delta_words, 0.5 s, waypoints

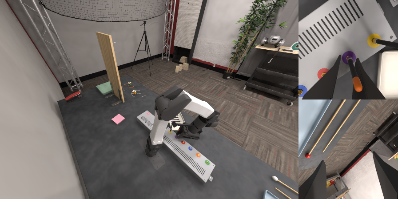R 600 480 -34, 59 67 45, -15 -46 87, 75. L 179 590 356, -32 95 3, 6 -1 100, 24. Camera 656, 0 64 77, 100 0 0

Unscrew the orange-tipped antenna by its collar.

R tipaway 0 L left 2 down 1 near 1 cw 55 tipleft 1
